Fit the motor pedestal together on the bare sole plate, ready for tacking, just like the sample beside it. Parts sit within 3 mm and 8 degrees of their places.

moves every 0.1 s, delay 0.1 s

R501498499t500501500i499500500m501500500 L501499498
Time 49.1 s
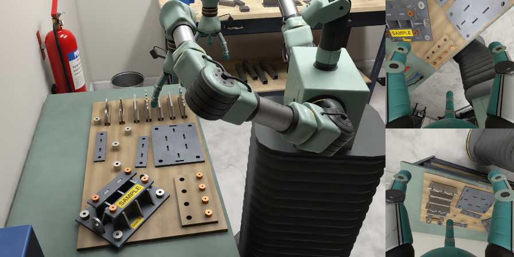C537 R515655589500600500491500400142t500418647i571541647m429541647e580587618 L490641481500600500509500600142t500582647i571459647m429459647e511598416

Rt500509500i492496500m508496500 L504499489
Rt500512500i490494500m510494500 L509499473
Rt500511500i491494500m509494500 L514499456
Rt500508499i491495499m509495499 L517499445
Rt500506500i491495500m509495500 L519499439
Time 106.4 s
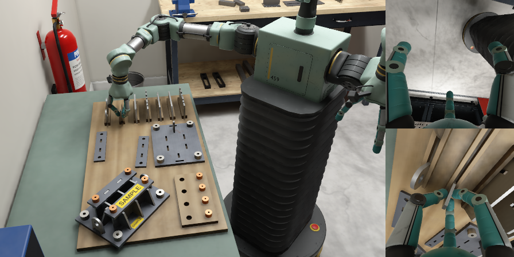C537 R426711563492600499598508516007t500487646i508506646m491506645e468643623 L614641441500600500424500565142t500582647i571459647m429459647e679610446

R501493501t500520488i480486484m519487485
R502486501t500519489m518488486
R503476499500499500500
R505470496500496500500i481487485
R511469490500487500500
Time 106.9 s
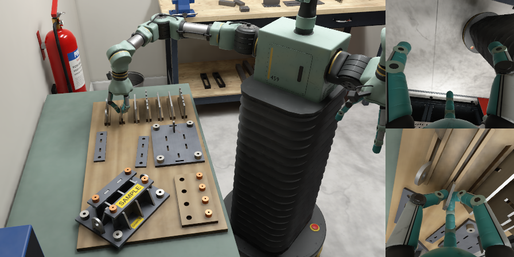C537 R427704563493600498598508518002t500489645i505505644m494505643e468641624 L614641441500600500424500565142t500582647i571459647m429459647e679610446

R517473484500479501500
R523480479500471500500t500518490m517488487
R525485477500467500500
R525489477500465500500i482487486e497491490
R525491478500465500500
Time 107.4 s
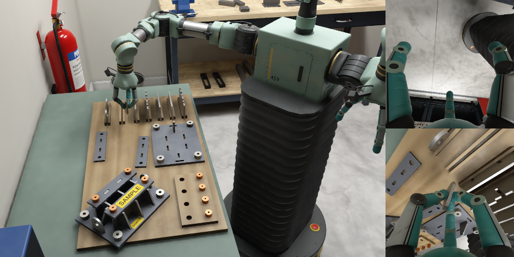C537 R436696553493600495581508558002t500489646i505505644m494505643e467637621 L614641441500600500424500565142t500582647i571459647m429459647e679610446

R524493478500465500500t500517490i483487486m516489488
R523494479500465500500i483488487
R522496480500465500500t500516491m515489489
R522496480500465500500i484488488
R521497481500465500500
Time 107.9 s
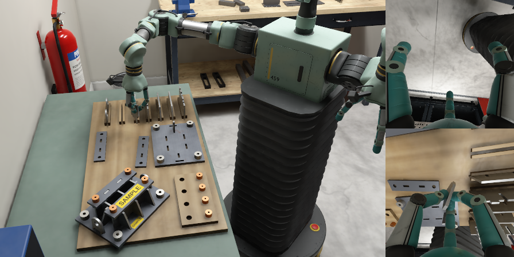C537 R445694544496600493542508590002t500489646i505505644m494505643e466635617 L614641441500600500424500565142t500582647i571459647m429459647e679610446

R521497480499465500500m515490489
R521498481499466499500
R521498481500466500500i485489488
R521499481500465500500t500515491
R521499480500465500500m514490490
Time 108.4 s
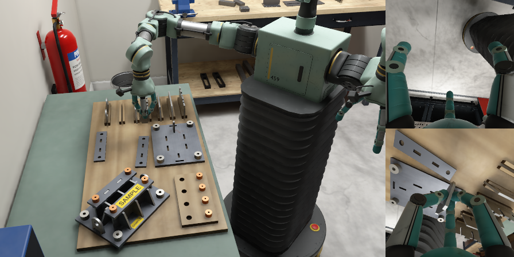C537 R456693534501600492482508598002t500489646i505505644m494505643e464633609 L614641441500600500424500565142t500582647i571459647m429459647e679610446

R521500481500465500500
R521501481500465500500
R521501481499465500500t500516491m515490489
R522501480499465500500i484488488
R522502480500465500500
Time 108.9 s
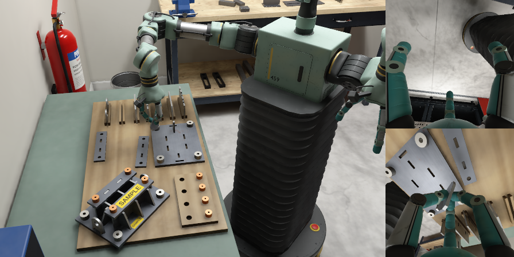C537 R465694526505600494436508577002t500489646i505505644m494505643e463632601 L614641441500600500424500565142t500582647i571459647m429459647e679610446

R522503479500465500500e499494471
R522504479500466500500e500493469
R523504478500466500500i485489488
R524506478500465500500t500515491
R525509477500465500500m514490490
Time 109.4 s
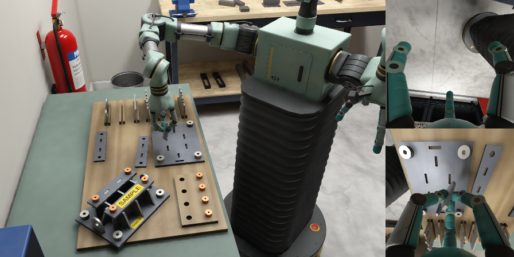C537 R476697514507600498404507525002t500489646i505505644m494505643e463629585 L615641441500600500424500565142t500582647i571459647m429459647e679610446

R524512478499468500500
R522515480499472500500t500516491m515490489
R516518486500480500500i484488488
R510519492500488500500
R504514498
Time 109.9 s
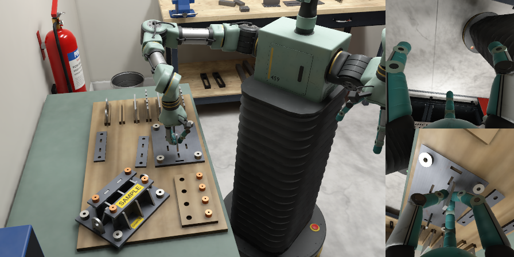C537 R485705506507600501401507486002t500489646i505505644m494505643e464632572 L615641440500600500424500565142t500582647i571459647m429459647e679610446

hold
hold
Ri485489488
Rt500515491
Rm514490490
hold
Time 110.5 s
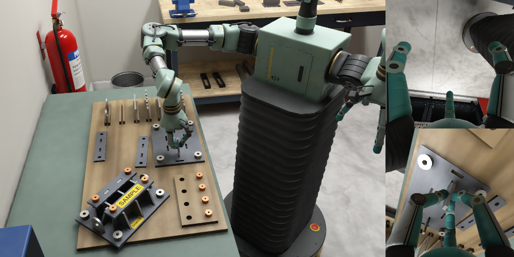C537 R485707506507600501401507485002t500489646i505505644m494505643e464633572 L615641441500600500424500565142t500582647i571459647m429459647e679610446

Rt500516491m515490489
R500499502i484488488
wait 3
R500500502497500499500i485489488
R500501502495500499500
R500503502
R501503502498500499500
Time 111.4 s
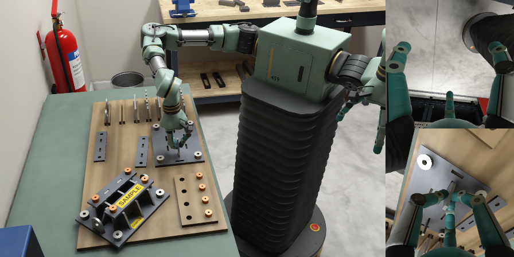C537 R485707506508600497402508485002t500489646i505505644m494505643e463634575 L615641440500600500424500565142t500582647i571459647m429459647e679610446

R501504501
R501506501
R500507501
R501507502
R501504501
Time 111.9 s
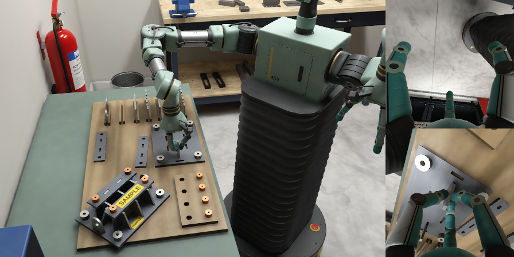C537 R485710506509600497402508485002t500489646i505505644m494505643e463636575 L615641440500600500424500565142t500582647i571459647m429459647e679610446

R501501501
hold
hold
Rt500508496i492494495m508495495
Rt500501500i499500500m501500500
Rt500499500i501501500m499501500
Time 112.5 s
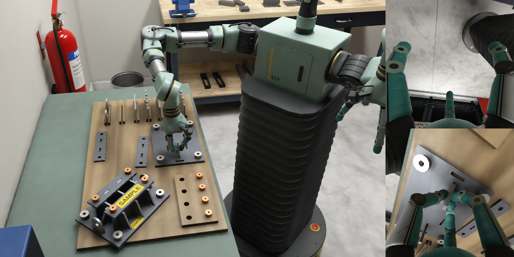C537 R485711506509600497402508485002t500488646i505506644m494505643e463636575 L615641441500600500424500565142t500582647i571459647m429459647e679610446

Rt500497500i502501500m498501500
Rt500496499i503501499m497501499
Ri503501500
Rt500498500i503502500m498501500
hold
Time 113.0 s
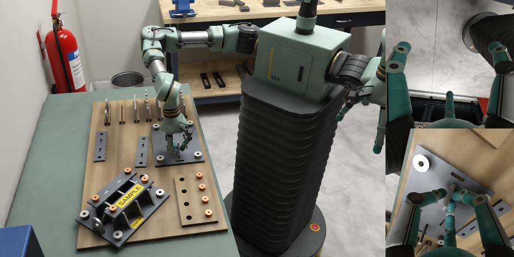C537 R485711506509600497402509485011t500484645i508508644m490507643e463637575 L615641440500600500424500565142t500582647i571459647m429459647e679610446

R500493502t500499501i504501501m497501502
R500482502t500499501i505501502m496501503
R499471503500502500500t500498500i505501502m495501502
R497463505500504500500t500499500i504501501
R489462512500511500500t500499500m498501501
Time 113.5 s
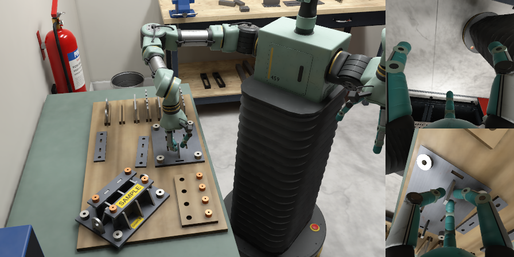C537 R485705506509600496401508486019t500482646i514509646m486509646e463632577 L615641441500600500424500565142t500582647i571459647m429459647e679610446

R479465522500520500500m499501501
R471472531500529500500
R468479536501533500500m499500500
R468485536501535500500
R469489534501536500500
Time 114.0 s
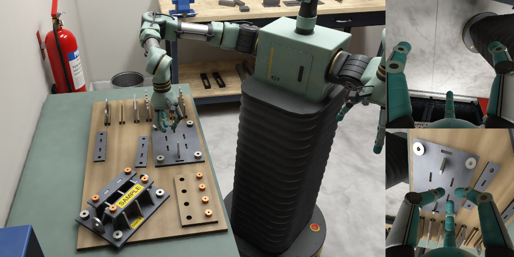C537 R475692516507600494402508518021t500481646i516510646m484510647e463628590 L615641441500600500424500565142t500582647i571459647m429459647e679610446

R470492532501536500500
R471494531501536500500
R472495531500536500500
R472496530500536500500
R473497530501536500500
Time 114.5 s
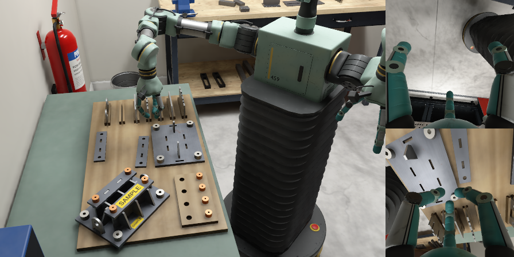C537 R459688532503600491433509573022t500481646i516510646m483509647e464630609 L615641441500600500424500565142t500582647i571459647m429459647e679610446

R473498529501536500500
R474498529501536500500
R473499528500536500500
R474499528500536499500
R474500529500536499500
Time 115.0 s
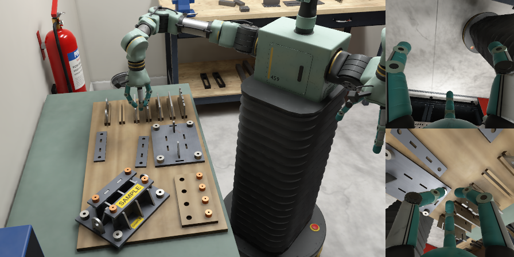C537 R446688545499600491484508598022t500481646i516510646m483509647e467633619 L614641441500600500424500565142t500582647i571459647m429459647e679610446

R474501529500535499500
R473502529500535500500
R473502529501536500500
R473502529501536500500
R473503529500536500500
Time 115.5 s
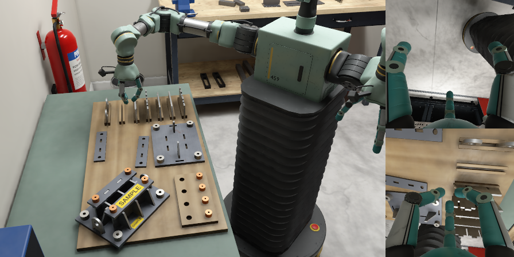C537 R433689559496600493541508591022t500481646i516510646m483509647e469635625 L614641441500600500424500565142t500582647i571459647m429459647e679610446

R472504530500536500500
R471505532500536500500
R470506532500536500500
R469509533500535500500
R468512534500535500500e500501498
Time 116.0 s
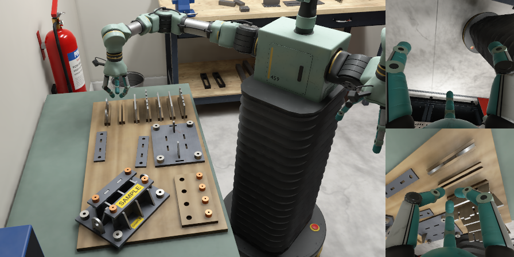C537 R419692573493600496584508553022t500481646i516510646m483509647e470637628 L614641441500600500424500565142t500582647i571459647m429459647e679610446

R470515532500531500500
R476518526500524501500
R486516517500515501500
R494509508
hold
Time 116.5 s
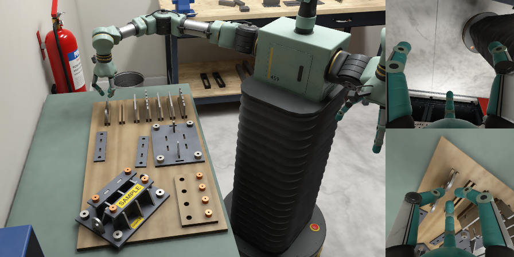C537 R408700585493600499598508516022t500481646i516510646m483509647e469639627 L614641441500600500424500565142t500582647i571459647m429459647e679610446

hold
hold
hold
hold
R502498499
hold
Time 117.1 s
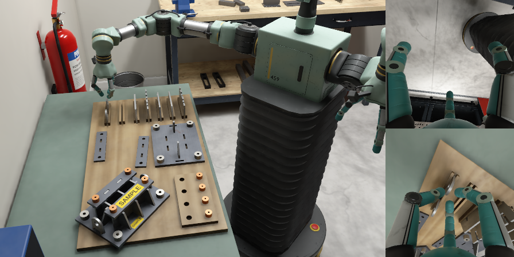C537 R407700585492600499598508516022t500481646i516510646m483509647e469639627 L614641441500600500424500565142t500582647i571459647m429459647e679610446

R502497499
hold
hold
hold
R501506500
